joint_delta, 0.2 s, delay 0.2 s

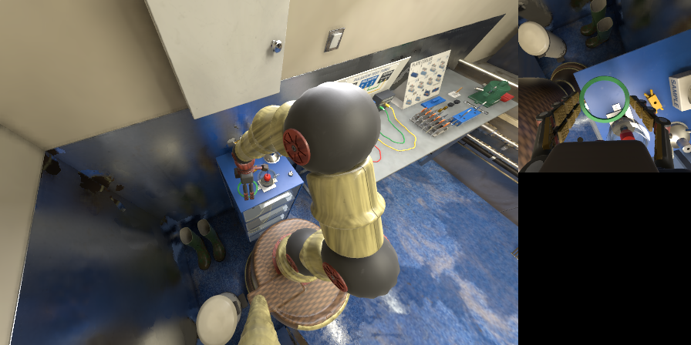R joints -5 -12 43 116 0 32 -67, 402 36 97, 1 0 -100, 95 -30 1, 102. Torso joints 258. Camera 36 161 854, 47 -24 -85, -45 -89 0

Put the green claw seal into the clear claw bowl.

R570450423497498637419495
